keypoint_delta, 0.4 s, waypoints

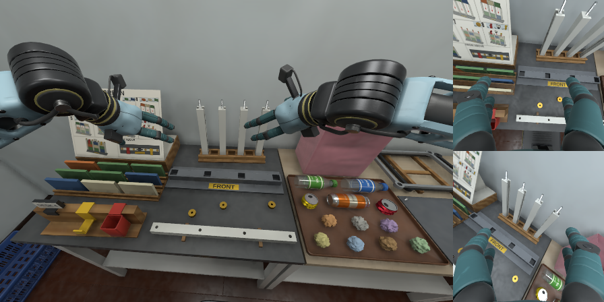R 120 221 364, -24 60 76, 83 -28 48, 112, tips 19 -66 131, 19 66 131, -19 66 131, -19 -66 131. L -216 255 344, 5 81 58, 100 -6 -1, 112, tips 19 66 131, 19 -66 131, -19 -66 131, -19 66 131. Base. Head 4 42. Camera 596, 0 68 74, 100 0 0

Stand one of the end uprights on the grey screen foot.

R500500500500499499500499500t500500500i500500500m500500500r500500500 L547485495495481526494465536 B500500500
